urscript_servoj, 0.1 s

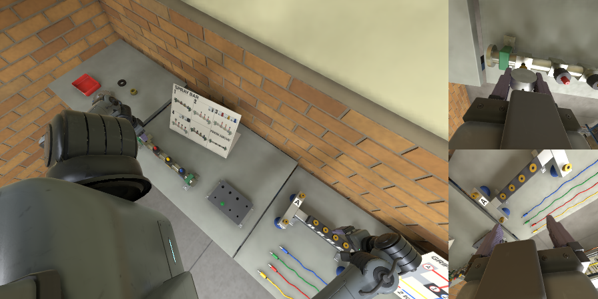R joints 24 -4 -9 76 -3 -101 12, 562 -151 311, 0 0 -100, 0 -100 0, 94. L joints -45 31 49 57 -58 -24 34, -53 675 139, 0 0 -100, 47 -88 0, 49. Torso joints 787. Base. Camera 183 55 1046, 15 37 -91, 92 -38 0
servoj([0.4232, -0.0778, -0.1514, 1.3254, -0.0445, -1.7553, 0.2135]) # right
rq_move(0) # right
servoj([-0.7840, 0.5472, 0.8533, 1.0003, -1.0140, -0.4209, 0.5909]) # left
rq_move(122) # left
set_torso([0.787])
set_base([0.000, 0.000, 0.0000])

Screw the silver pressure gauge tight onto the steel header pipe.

servoj([-0.7715, 0.5507, 0.8414, 0.9775, -1.0006, -0.4157, 0.5778]) # left
rq_move(145) # left
